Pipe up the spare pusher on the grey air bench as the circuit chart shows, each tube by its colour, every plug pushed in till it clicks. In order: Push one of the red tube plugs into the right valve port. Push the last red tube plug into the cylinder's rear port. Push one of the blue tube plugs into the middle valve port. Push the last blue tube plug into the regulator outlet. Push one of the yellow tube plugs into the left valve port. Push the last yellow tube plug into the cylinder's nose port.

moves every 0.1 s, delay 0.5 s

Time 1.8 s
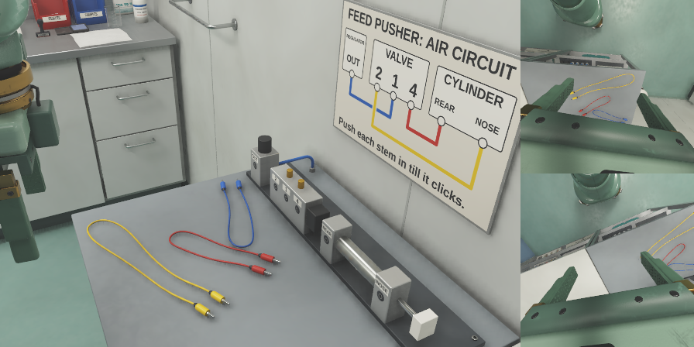C531 R437580355500600500470500595110e437530283 L396585431500600500469500595110e335557458

hold
B501502501
B503508504
R500500501 L500500501 B507516507
B511523511
B513531515
B516538518
B519544520
B521549523
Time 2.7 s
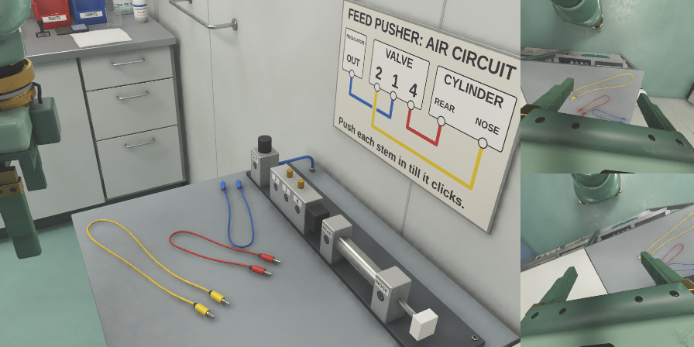C531 R437580357500600500470500595110e438530285 L396584434500600500468500595110e334557459

B522553525
B524558527
B526562529
B527563530
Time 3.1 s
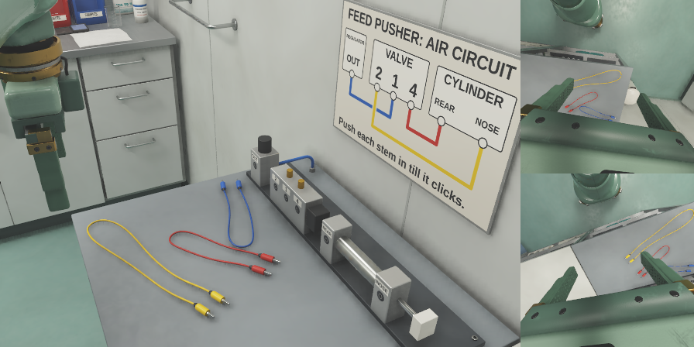C531 R437580378500600500465500594110e440530303 L392585453500600500463500593110e330557473

B526564530
B526564530
L498499498 B526562529
B525559528
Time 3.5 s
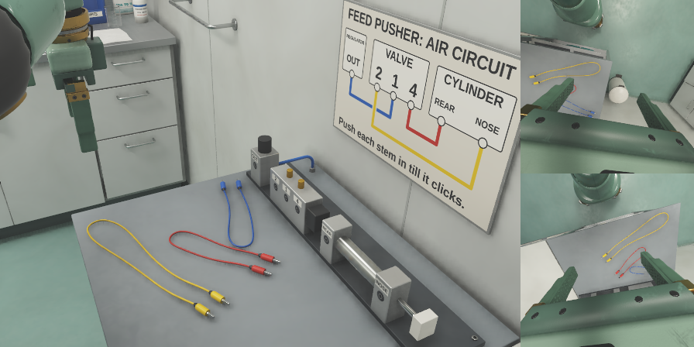C531 R433580417500600500457500590110e443530346 L381585487500600500455500589110e317557504

B524557526
B522552524
B519546522
B517541519
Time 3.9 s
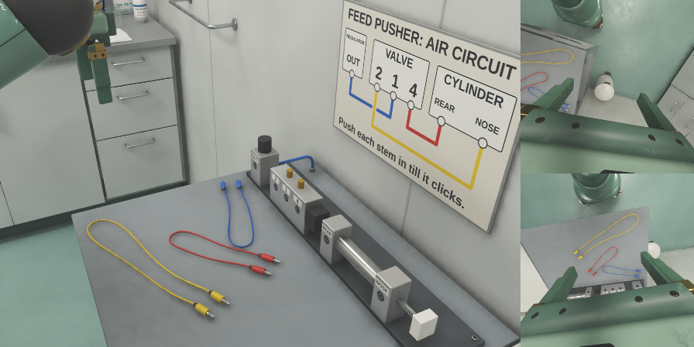C531 R427580450500600500450500586110e443530376 L370585516500600500448500585110e306557525

B515534516
B512527513
B509519509
B505511505
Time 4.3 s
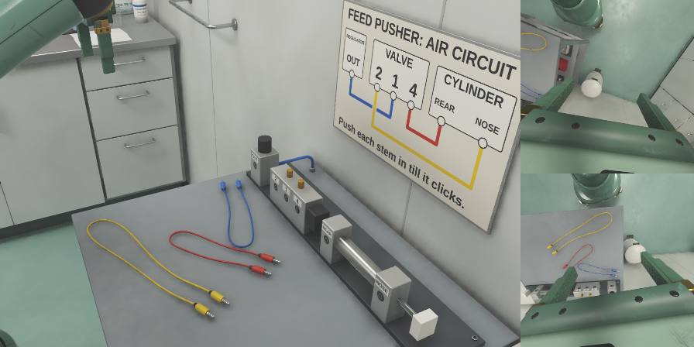C531 R417580486500600499442500582110e439530417 L354585547500600499441500581110e288557552

hold
hold
hold
hold
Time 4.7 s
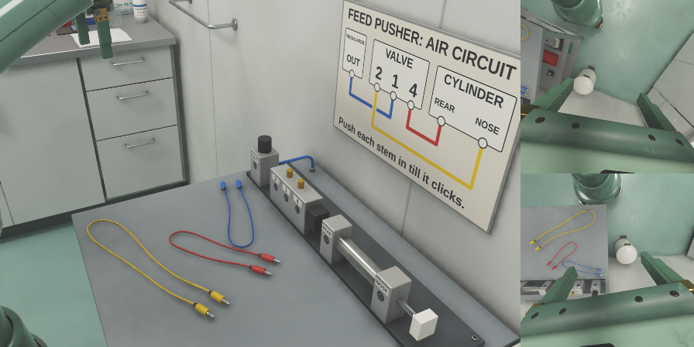C531 R412580502500600499439500580110e437530432 L347585560500600499438500578110e281557562

hold
hold
hold
R504504496500501500460
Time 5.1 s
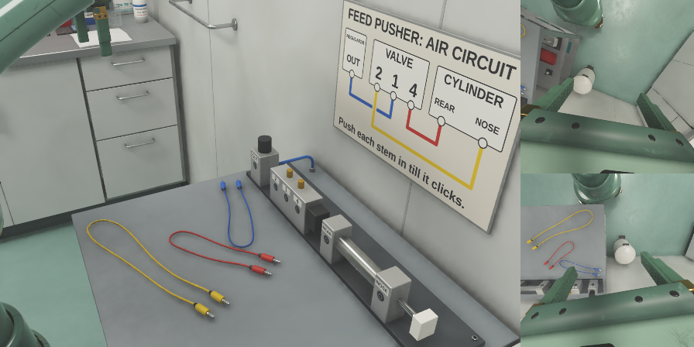C531 R411580503500600500439500579110e436530436 L346585561500600500437500578110e279557564

R509509494500502500460
R517517489500508501460
R523524484499515502460
R524526482499523503462
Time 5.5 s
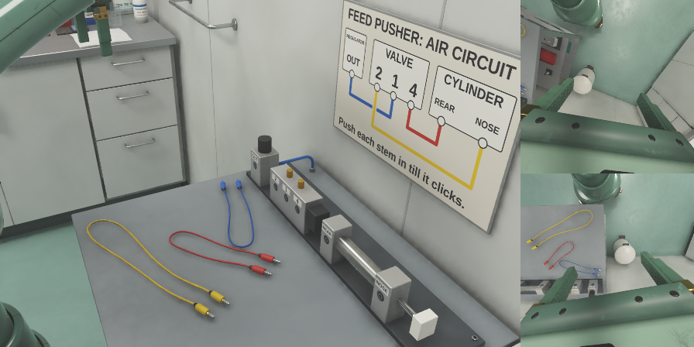C531 R411580503500600500439500579110e436530436 L346585561500600500437500578110e279557564

R523524483499529503500
R520521486499532503500
R517519488499533504500
R516518489500533504500
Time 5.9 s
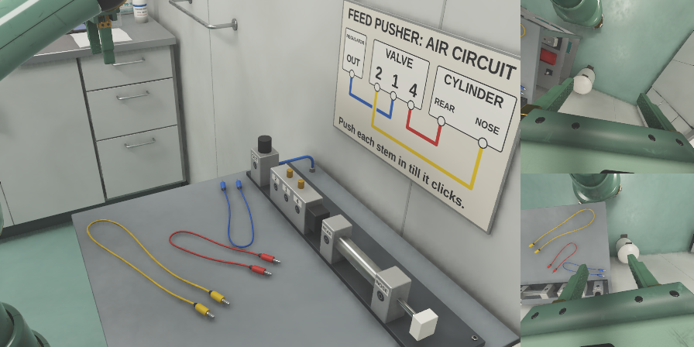C531 R416586500499600499446500584054e440533433 L346585561500600500437500578110e279557564

R516517489500533504500
R516517489501532504500
R516517489501533504500
R516517490502533504500
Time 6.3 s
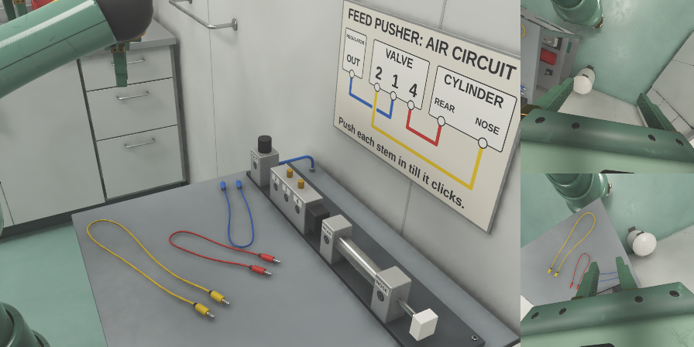C531 R426596493493600499487500599030e448541424 L346585561500600500437500578110e279557564

R516516491503533503500
R517517490503533503500
R517517490503533503500
R517517490503533503500
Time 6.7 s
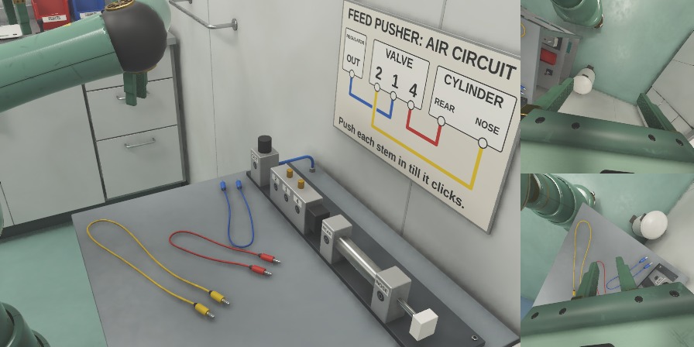C531 R433604488488599505537500593030e453549416 L346585561500600500437500578110e279557564

R517517490504532502500
R518517490504533501500
R519516490504533501500
R519516490504533501500
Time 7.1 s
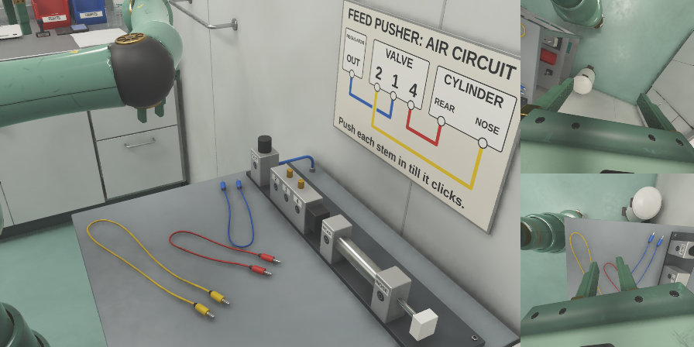C531 R441613483488598516581500558030e457559403 L346585561500600500437500578110e279557564

R518517490504533500500
R519517490504533499500
R519517489504533499500
R519516488504533499500
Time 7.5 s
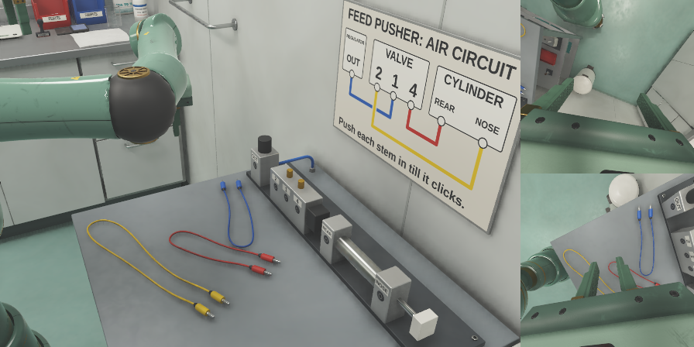C531 R449621479497597525599500512030e457566393 L346585561500600500437500578110e279557564

R519516488504533498500
R520517488503533497500
R520517487503533497500
R519517487503533497500
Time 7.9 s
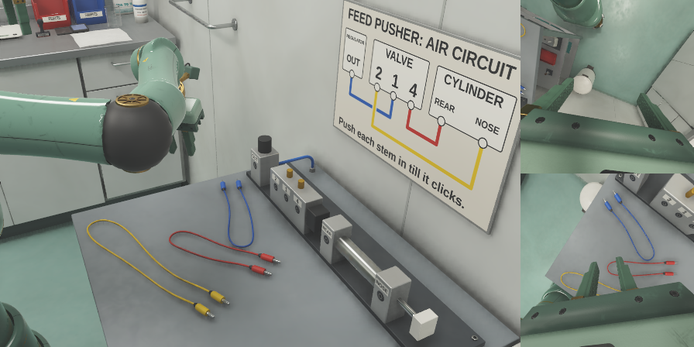C531 R457627475509595529595500468030e457571388 L346585561500600500437500578110e279557564

R519517486502533497500
R519517486501533496500
R518517486501533496500e501504512
R517518486501533496500e502497516
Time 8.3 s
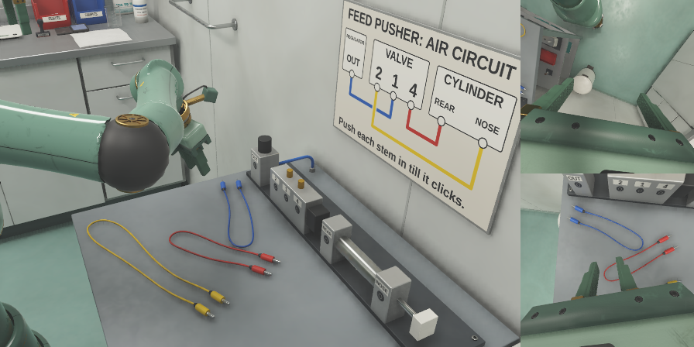C531 R465635470527593525568500427030e456576384 L346585561500600500437500578110e279557564

R518519484500533496500e503492519
R521520482499532496500e502492521
R523523481499530497500e501495521
R524526480499525498500e501496518
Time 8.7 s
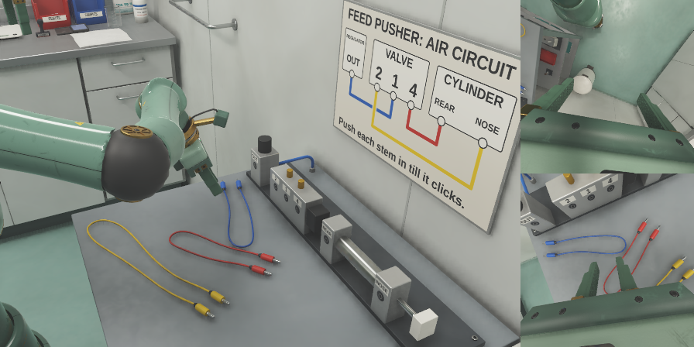C531 R474643464541591510524500403030e456580386 L346585561500600500437500578110e279557564

R524526481499518498500e500502513
R519518486500510498500e499506506
R511511491500503499500
R504505496
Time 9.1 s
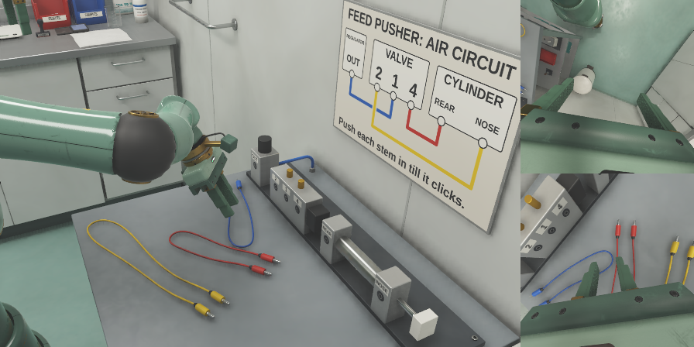C531 R483652456546588488475500403030e456578394 L346585561500600500437500578110e279557564

R501502499500500500500
hold
hold
hold
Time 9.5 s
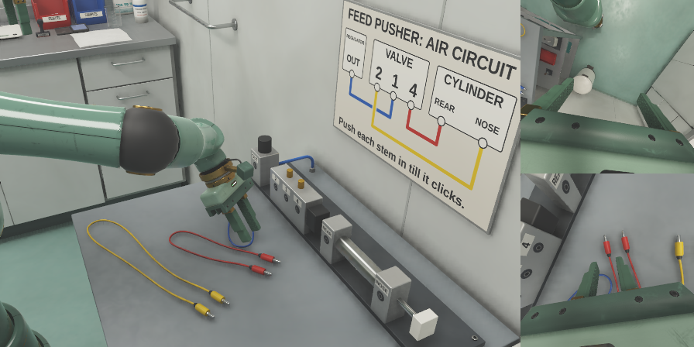C531 R492662449544587477453500411030e456579399 L346585561500600500438500578110e279557564

hold
hold
R499498500
hold
hold
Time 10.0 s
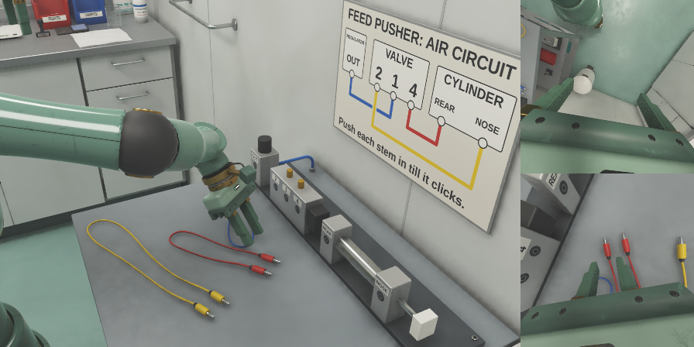C531 R493662448544587477453500412030e456580399 L346585561500600500437500578110e279557564

R500500499
hold
R503502498
R508506495
R512512492
R514518491
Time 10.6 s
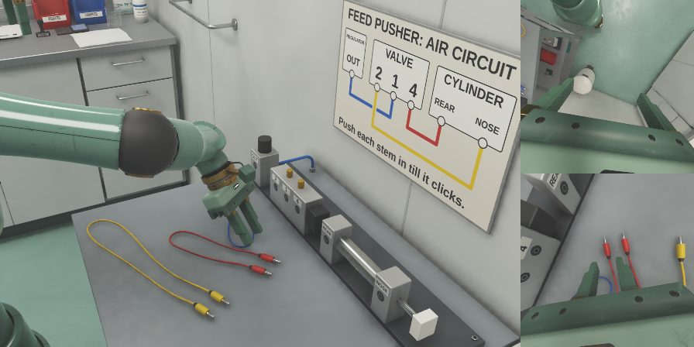C531 R493662449544587477453500411030e456580399 L346585561500600500437500578110e279557564

R512519492500499500500
R507515496
R502509499
hold
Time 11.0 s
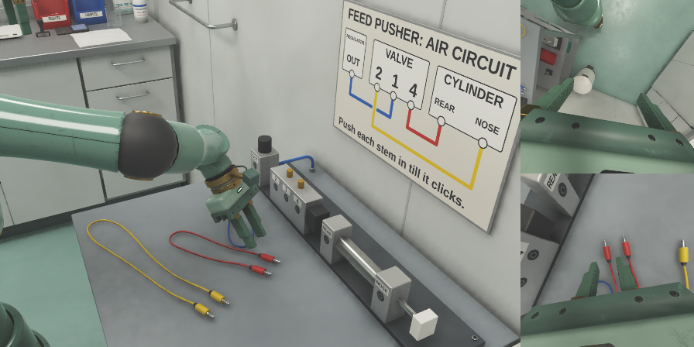C531 R496665447544587477453500412030e456582399 L346585561500600500437500578110e279557564

hold
R500499500
R500499500500500500495
hold
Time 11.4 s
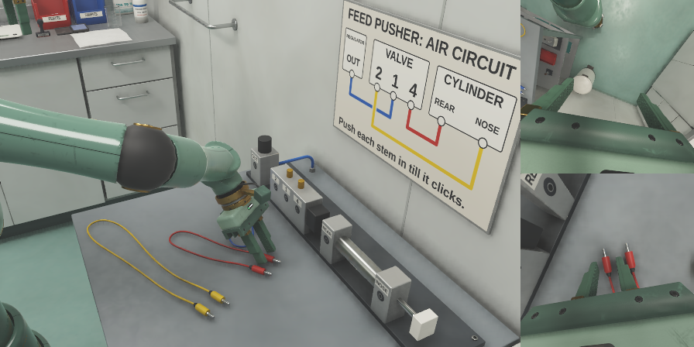C531 R499671444544587477454500411030e455585399 L346585561500600500437500578110e279557564

hold
hold
R500500500500500500475
hold
hold
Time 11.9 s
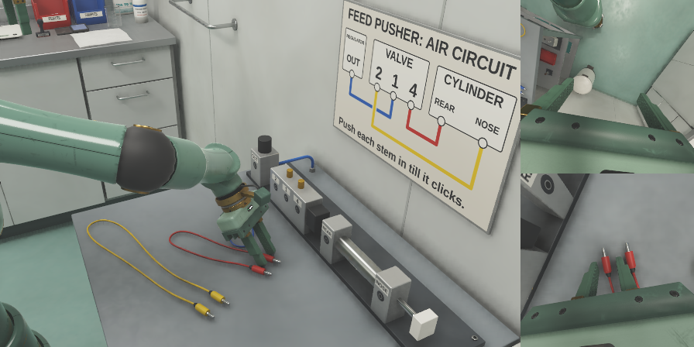C531 R499672444544587477454500411029e455586399 L346585561500600500437500578110e279557564

hold
hold
hold
R500494499
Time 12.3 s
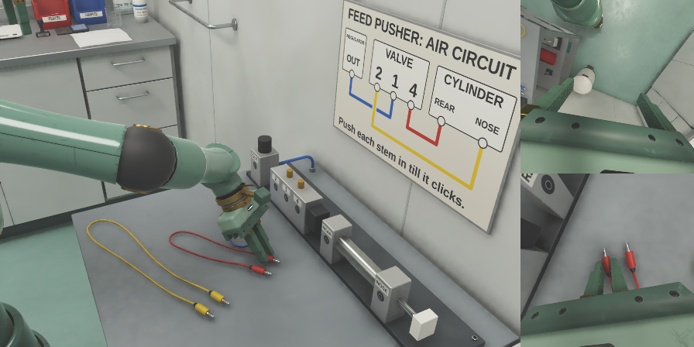C531 R499672444544587477454500411012e455586399 L346585561500600500437500578110e279557564

R500488500
R500479504500496500500
R500472509500492500500
R500471515500489500500
R500474519500488500500
R500482516500492500500
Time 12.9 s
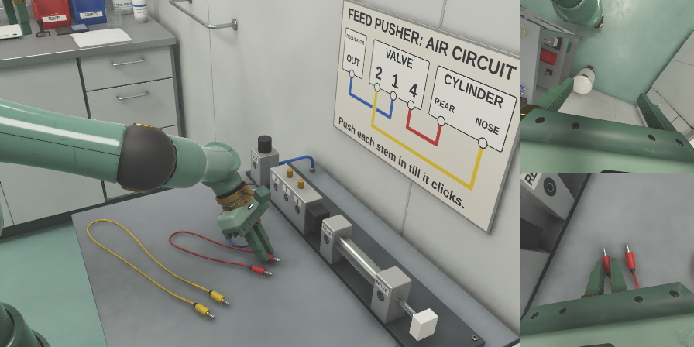C531 R500670444545586477454500411012e455585399 L346585561500600500437500578110e279557564

R500490512500496500500
R500496506
hold
hold
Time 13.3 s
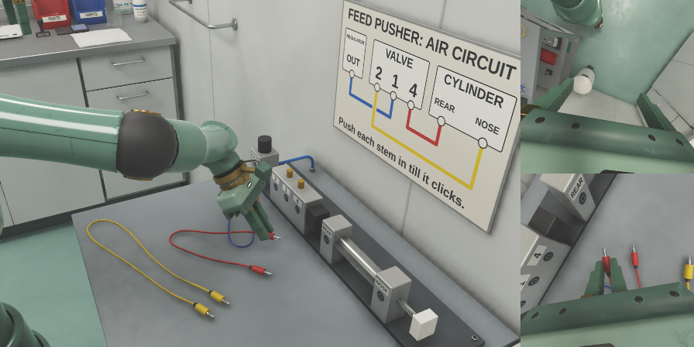C531 R500659449547587483466500406012e456579397 L346585561500600500437500578110e279557564

R497497501500497500500
R495496504500492500500
R495497508500485500500
R496498512500478500500
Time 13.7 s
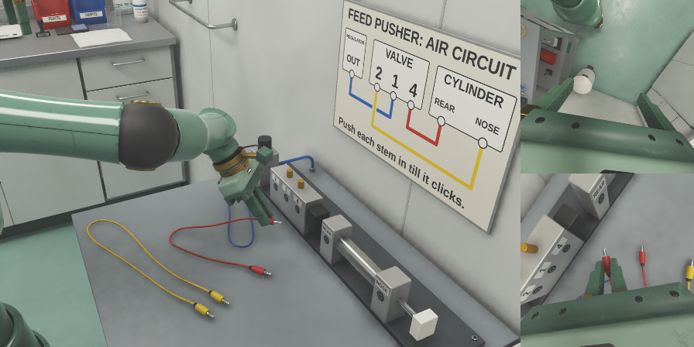C531 R500655454548587486472500404012e457577399 L346585561500600500437500578110e279557564

R499501514501472500500
R501504516501468500500e500500488
R502505514500470500500
R502504512501474499500
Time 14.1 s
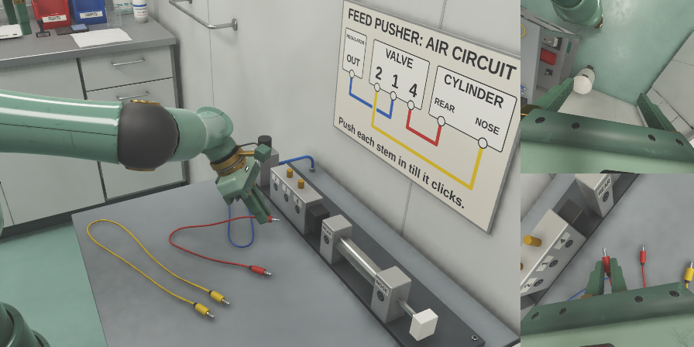C531 R498654456549587492484500401012e457576397 L346585561500600500437500578110e279557564

R502505510501482500500
R503504507500490500500
R502502504500495500500
hold
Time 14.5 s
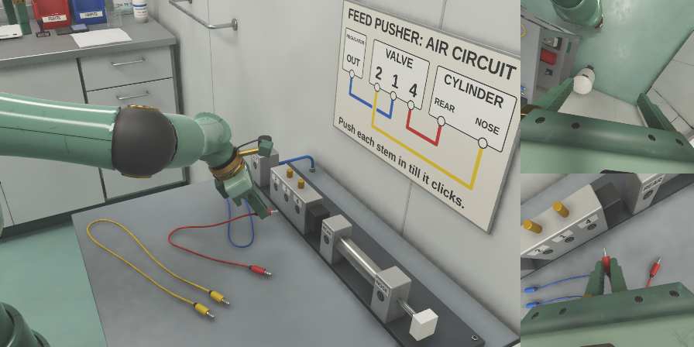C531 R498656462548587511523499403012e457576393 L346585561500600500437500578110e279557564

hold
R505500497
R511501496
R516501495500501500500
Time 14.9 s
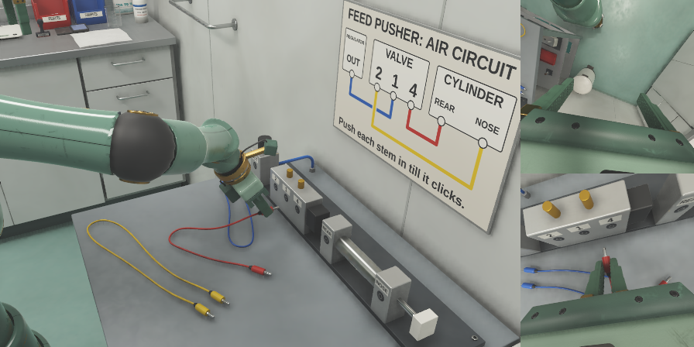C531 R499657466545587522545500411012e457577392 L346585561500600500437500578110e279557564

R518501495
R515501498500501500500
R511500502
R508500503
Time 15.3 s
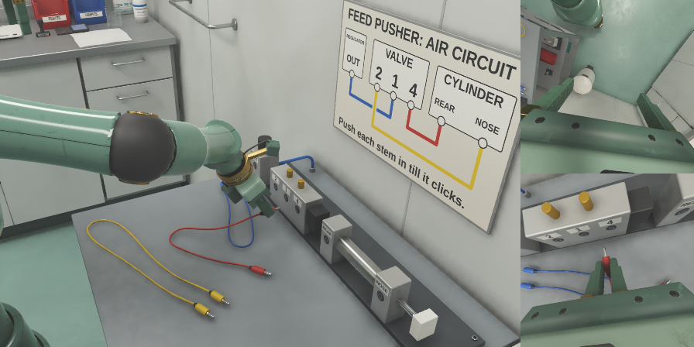C531 R502658465544587522545500411012e456578391 L346585561500600500437500578110e279557564

R506500502
R505499502500500500500
R506499503
R508500503
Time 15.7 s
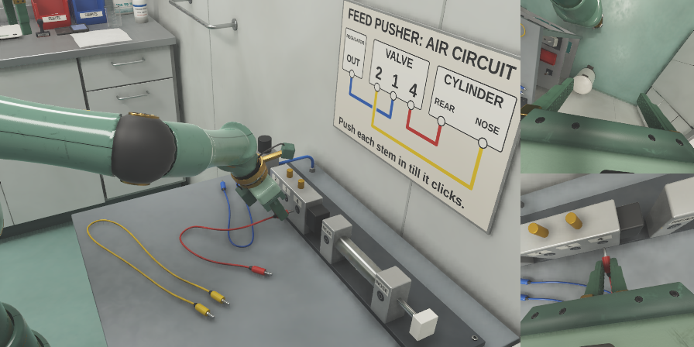C531 R508658464544587522544500410012e456578393 L346585561500600500437500578110e279557564

R508500503
R508500503
R509500503
R509500503
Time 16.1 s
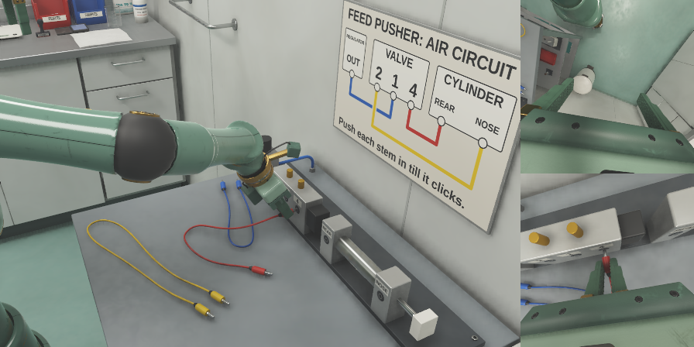C531 R510658465544587522544500410012e456579395 L346585561500600500437500578110e279557564

R506500502
R501500499
R497500498
R496500498
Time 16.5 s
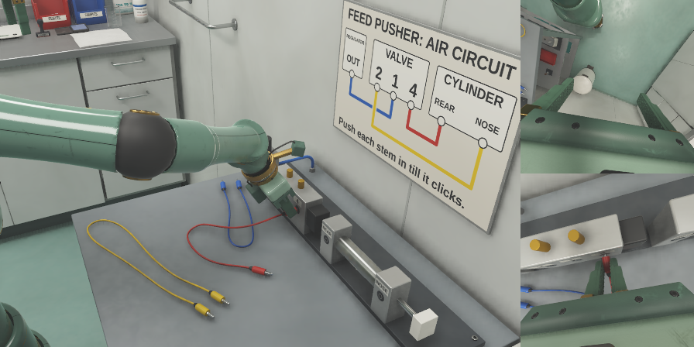C531 R513658466543588522544500410012e456580398 L345585561500600500438500578110e279557564

hold
hold
R497500498500500501518
hold
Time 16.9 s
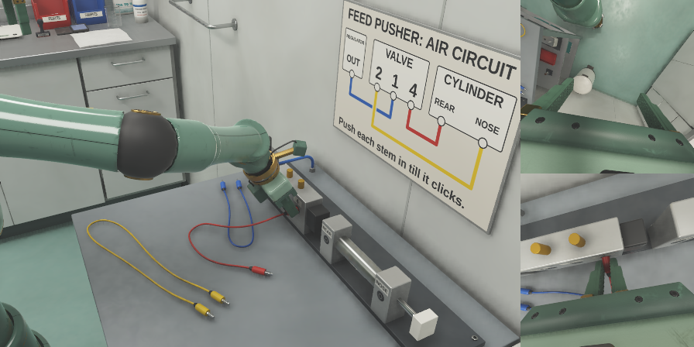C531 R513658467544587522544500410012e456580398 L346585561500600500437500578110e279557564

hold
hold
hold
hold
hold
